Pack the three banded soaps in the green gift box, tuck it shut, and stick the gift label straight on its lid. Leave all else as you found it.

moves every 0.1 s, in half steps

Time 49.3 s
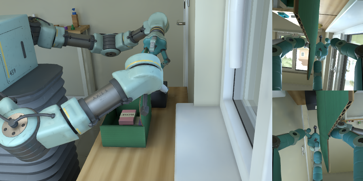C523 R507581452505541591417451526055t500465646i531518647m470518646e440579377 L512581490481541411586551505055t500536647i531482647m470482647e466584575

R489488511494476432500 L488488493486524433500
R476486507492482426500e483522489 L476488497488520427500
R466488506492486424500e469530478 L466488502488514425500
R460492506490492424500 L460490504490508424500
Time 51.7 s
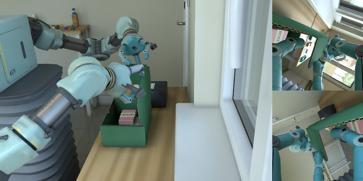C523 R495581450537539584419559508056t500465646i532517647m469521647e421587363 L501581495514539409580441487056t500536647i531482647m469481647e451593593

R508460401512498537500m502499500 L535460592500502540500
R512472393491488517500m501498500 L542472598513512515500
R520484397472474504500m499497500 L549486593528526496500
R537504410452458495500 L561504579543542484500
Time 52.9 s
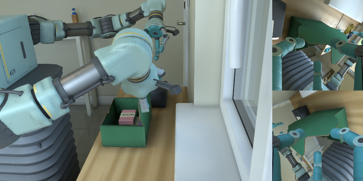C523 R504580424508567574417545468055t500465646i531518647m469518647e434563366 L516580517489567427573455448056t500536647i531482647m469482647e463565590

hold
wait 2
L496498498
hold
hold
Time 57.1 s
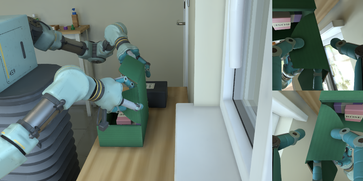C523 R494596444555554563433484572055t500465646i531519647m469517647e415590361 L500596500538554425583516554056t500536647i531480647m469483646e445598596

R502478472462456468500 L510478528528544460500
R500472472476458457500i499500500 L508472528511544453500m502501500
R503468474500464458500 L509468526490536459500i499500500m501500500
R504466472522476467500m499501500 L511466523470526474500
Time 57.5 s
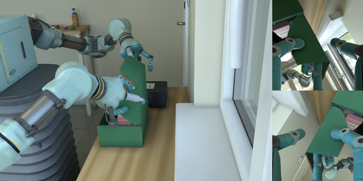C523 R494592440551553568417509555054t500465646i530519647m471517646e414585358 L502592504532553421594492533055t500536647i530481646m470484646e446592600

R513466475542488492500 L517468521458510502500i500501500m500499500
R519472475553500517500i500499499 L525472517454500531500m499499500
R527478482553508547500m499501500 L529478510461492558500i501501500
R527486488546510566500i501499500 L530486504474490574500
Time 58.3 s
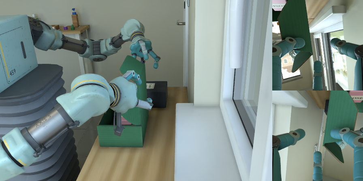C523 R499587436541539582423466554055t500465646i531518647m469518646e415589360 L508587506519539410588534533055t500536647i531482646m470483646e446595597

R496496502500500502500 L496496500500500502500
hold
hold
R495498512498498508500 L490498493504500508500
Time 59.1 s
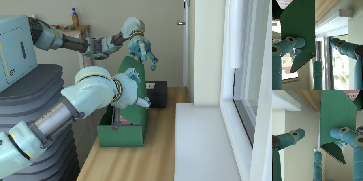C523 R498588441534545582426458553055t500465646i531517647m469518646e419587361 L505587502513545412584542534055t500536647i531483646m470483646e449593595

R498496542493494518500 L488496463511506515500
R500496532495496512500i499502500 L490496470509504510500
R499496520 Li499498501
Ri499503500
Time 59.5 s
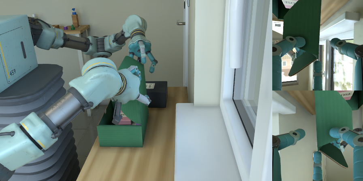C523 R498588445529550582428455553054t500465646i532516646m469518646e424584364 L504587498508550414583545534055t500536647i532484647m470483646e453591592

Ri499504500 Li498497501
hold
R498496502500500500500i499505500
Li498497500
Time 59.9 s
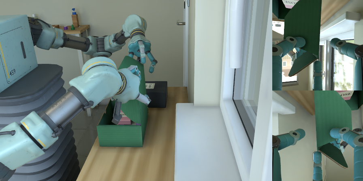C523 R498588446529550582428455553055t500465646i531517646m469518646e424584364 L504587498508550414583545534055t500536647i531483647m470483646e453590592

L498498498500500500500i498496500
hold
R494498502500498498500i498503501 L496498498500502498500
R486498505499494488500 L486498501497506488500
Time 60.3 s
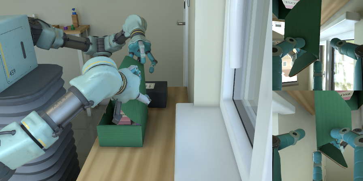C523 R498588446529550582428455553055t500465646i531518646m469518646e425584364 L504587498508550414583545534055t500536647i531482647m470483646e453590592

R476498509499488476500 L474498501495510476500
R463504510500482464500 L458504504490516467500
R451510513504478458500 L446510505486520461500i499498500
R441520511504476458500i500502500 L440520505486522459500e449550521
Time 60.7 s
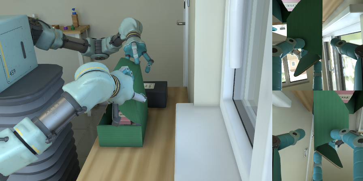C523 R494588447529546584419466547054t500465646i530519647m469518646e421587362 L499588498509546412590534527055t500536647i530481647m469483646e450593594

R441524511504478460500 L440524505486522461500i500499500
R454520509502484470500i501501500 L454518505490516470500
L472512502i501499500m500499501
hold
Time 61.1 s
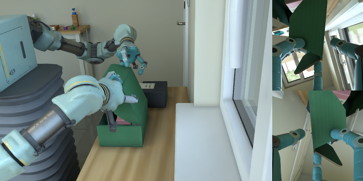C523 R486591448529539587410481538055t500465646i530519647m468518646e414592361 L492591499508539408597518516056t500536647i530481647m468482647e443599597

Ri501500500m502500500
Li501500500m501500500
Lm502500500
R494502502500498498500 L494500500500502498500
R480514505499492488500 L480512501497508490500i501500500
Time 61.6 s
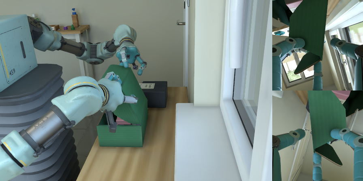C523 R486592448528539588409482537055t500465646i531519646m468518646e414592360 L491591499507539408597518515056t500536647i531482646m468482647e442600597

R464528508499486480500i501499500m502500500 L464526502495514480500
R450540509496482472500i501499501 L452540505495518474500i501500500m502500499
R446548509492482470500m503500500 L446548505498518472500
R448550507480480473500m504500500 L448548507512520469500m502501499
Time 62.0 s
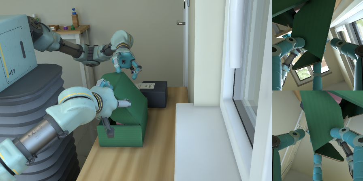C523 R479597449526537589405495530056t500465646i532517647m468519647e409595360 L485597499504536407600506506057t500536647i531483646m468481647e437603599

R454548505466478474500m504499500 L454548509526522466500
R460546504452476473500 L460546508540524462500m503502500
R468544502444474471500i499501500m505498500 L468544508548526459500m503503500
R476540501446474471500 L476538507544526459500
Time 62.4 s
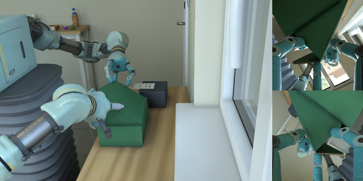C523 R473605450521553582402513517056t500465646i532518647m468519647e408592358 L479605501501553415599487493056t500536647i532482646m469481647e437599602

R484532501453476475500m505497499 L482530505538524464500
R492516500467484486500i499500499 L492514502527516478500i499500500
R502496500480494497500 L502492502518506493500m502502499
R512470495489506513500m505497499 L514468499515496509500
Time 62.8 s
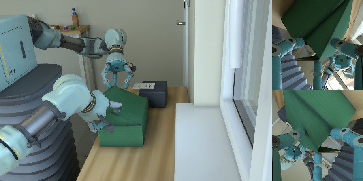C523 R472608450519565574403523505055t500465646i531518647m469518647e412588358 L478607501501565424596478482055t500536647i531482646m470483646e441594602

R524448493491512523500 L524448499513488519500
R532436492491516527500 L532436498515484523500m500501500
R536432492490518529500 L536432498517482525500
R540434492487518527500m503498499 L540434498519482523500m499500500
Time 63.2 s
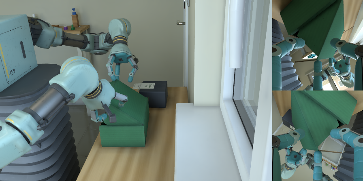C523 R477599448516570569401510512054t500465646i531518646m471518647e420582360 L483599501499570429599490489054t500536647i531482646m470484646e449588598

R544440492485516527500 L544440498519484521500m499499500
R550460493483512523500m501498499 L548460493521488517500
R556482497481506519500m499500500 L556482491523494513500
R560504499479502515500m497501500 L559504487525498511500
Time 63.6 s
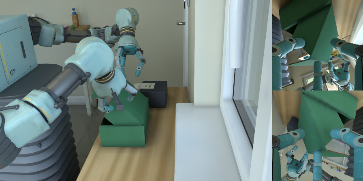C523 R484594447511578562402499518052t500465646i531518646m472516646e429574364 L490594501496577437600500494055t500536647i531482646m469483646e458579592

R560518501479500513500 L559518485525500509500
R546518499 L543518488
R526510501490500505500 L526510493
R510502499
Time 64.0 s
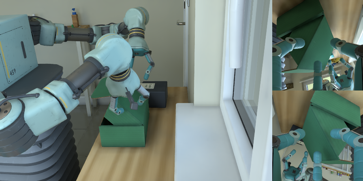C523 R491597447507582556402496518054t500465646i531518646m470517646e436569370 L497596499493582444600504494055t500536647i531482646m469483646e463575586

hold
R498498500 L498498500
hold
hold
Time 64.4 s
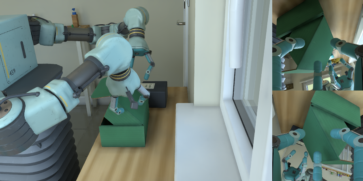C523 R491597447507583555402496518054t500465646i531518646m470517646e437569370 L497597499493583444600504494055t500536647i531482646m469483646e464574585

hold
R498498500
R498498500
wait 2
R492454494490496501500t500491500i508504500m492505500 L525492477494514494500
R484412495478492499500t500488500i510505500m490506500 L549486453485528491500
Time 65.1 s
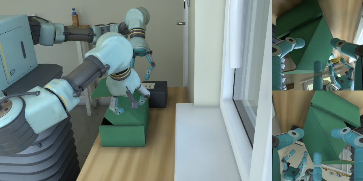C523 R491597447506583555402496518057t500463646i532519646m468518646e437569370 L498597499493582444600504493055t500536647i531482646m469483646e464575585

R470386510464490500500 L564488430479536489500
R456394537454490501500 L562496422479536491500
R436426578442492501500 L548514419484530493500
R420456611436492502500 L532528420488522497500
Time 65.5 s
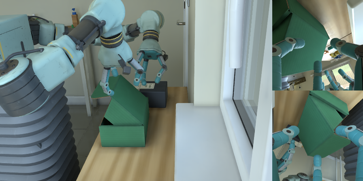C523 R485581451504594533401499513076t500453646i540523646m460523646e443551376 L508596487485577438596497474055t500536647i531482646m469483646e470574573

R413484631434494500500 L519540419492516498500
R415502633438496499500 L512548419496512500500
R430524616454498499500 L507552417496510500500
R447538591470498500500 L506550422496510500500
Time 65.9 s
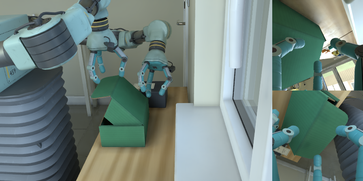C523 R473582470504600504401503510077t500453646i540523646m460523646e455536398 L510604475480575436594497467055t500536647i531482646m469483646e473576562

R467536556 L503538440
R482524529
hold
hold
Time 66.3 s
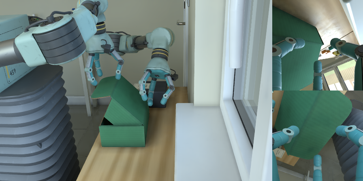C523 R470586475504600499401504510077t500453646i540523646m460523646e458537407 L511608468479574436593496465055t500536647i531482646m469483646e474578555

hold
hold
R498508500500500498500 L496516492
R500520498500500496500 L491532484
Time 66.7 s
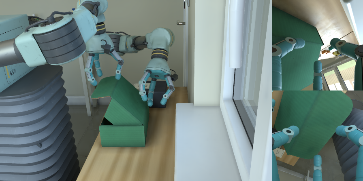C523 R470586475504600500401504509077t500453646i540523646m460523646e458537407 L511608468479574436594496465055t500536647i531482646m469483646e474578555

R500530498500500494500 L485542483
R500536498500500492500 L483536485
R498542500499500486500 L483524491
R494548500499500480500
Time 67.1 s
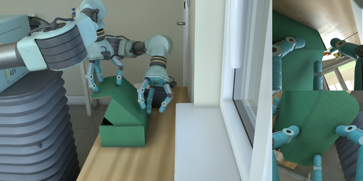C523 R471591475507600499401507509077t500453646i540523646m460523646e458540406 L509614466479574436594496465055t500536647i531482646m469483646e473582554

R494552500496500470500
R496554500496500464500e504530502
R500552500496500458500e506530504 Li500498501
R506550500495500454500m499500501e507524510 Le499508490
